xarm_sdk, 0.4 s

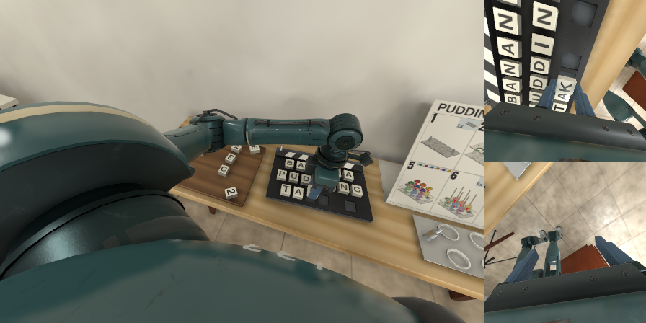R 307 -300 246, 0 1 -100, 0 -100 -1, 110. L 450 130 55, 0 3 -100, -87 -49 -1, 33. Base. Head 45 47. Camera 86 56 509, 48 48 -73, 70 -71 0
right.set_servo_cartesian([306.8, -300.3, 246.0, -179.6, -0.1, 0.0])
right.set_gripper_position(850)
left.set_servo_cartesian([450.1, 129.6, 55.4, -179.4, 1.4, -60.8])
left.set_gripper_position(257)
base.move(0.0, 0.0, 0.0)
head.move(44.8, 47.3)

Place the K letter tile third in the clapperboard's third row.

left.set_servo_cartesian([449.8, 130.3, 53.4, -179.4, 1.3, -60.7])
left.set_gripper_position(218)
base.move(-0.1, 0.0, 0.0)
